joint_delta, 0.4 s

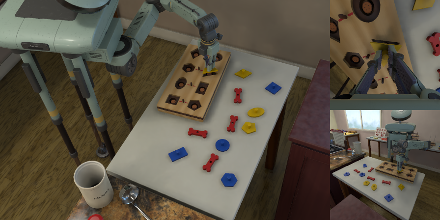R joints -79 104 72 119 -111 -98 78, 603 110 94, 0 0 -100, 84 -54 0, 13. Torso joints 617. Base. Camera 850 -1255 1501, -22 59 -78, 97 22 -10

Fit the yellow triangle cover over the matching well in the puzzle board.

R497479525519529516497495 T501 B500500500
